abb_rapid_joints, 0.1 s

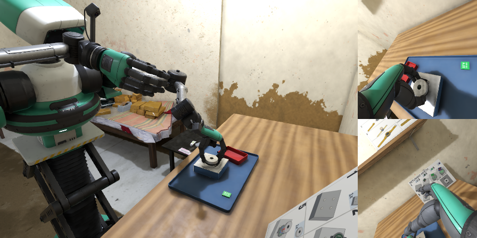R joints 120 27 -84 127 -136 79 -15, 450 116 399, 43 83 -35, 88 -48 -6, 96, tips 15 -12 123, 21 106 124, 4 106 125, -13 107 122, -28 104 102. L joints 62 68 -65 119 39 -96 101, 482 329 54, -1 -1 -100, -59 -81 1, 43, tips 15 -16 124, 24 -75 125, 6 -74 125, -10 -43 56, -22 -42 51. Torso joints 222. Base. Camera 851 -251 502, -62 68 -39, 75 66 -3
T_ROB_R: MoveAbsJ [120.1,26.9,-83.7,126.5,-136.0,78.6,-15.0], vmax, fine, tool0;
T_ROB_R: g_MoveTo 96.0;
T_ROB_R: Set_thumb [14.9,-12.0,123.1];
T_ROB_R: Set_index [21.1,105.6,124.2];
T_ROB_R: Set_middle [3.9,106.3,125.3];
T_ROB_R: Set_ring [-12.6,106.7,121.6];
T_ROB_R: Set_little [-28.1,104.3,102.2];
T_ROB_L: MoveAbsJ [62.3,67.8,-65.0,118.8,38.6,-95.7,100.9], vmax, fine, tool0;
T_ROB_L: g_MoveTo 43.1;
T_ROB_L: Set_thumb [15.4,-16.4,124.3];
T_ROB_L: Set_index [23.5,-74.6,125.3];
T_ROB_L: Set_middle [5.9,-74.3,125.5];
T_ROB_L: Set_ring [-10.0,-43.2,55.8];
T_ROB_L: Set_little [-22.0,-42.3,50.8];
Set_torso [221.8];
Set_base [0.0,0.0,0.0];

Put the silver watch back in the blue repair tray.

T_ROB_R: MoveAbsJ [120.1,27.0,-83.7,126.6,-136.1,78.5,-15.0], vmax, fine, tool0;
T_ROB_L: MoveAbsJ [62.7,58.9,-62.9,111.5,39.7,-110.9,116.1], vmax, fine, tool0;
T_ROB_L: g_MoveTo 28.1;
T_ROB_L: Set_thumb [16.4,-26.8,122.8];
T_ROB_L: Set_index [23.0,-69.4,124.6];
T_ROB_L: Set_middle [5.9,-69.6,124.2];
T_ROB_L: Set_ring [-10.1,-43.5,55.6];
T_ROB_L: Set_little [-21.6,-42.3,50.7];
Set_base [0.1,0.0,0.0];
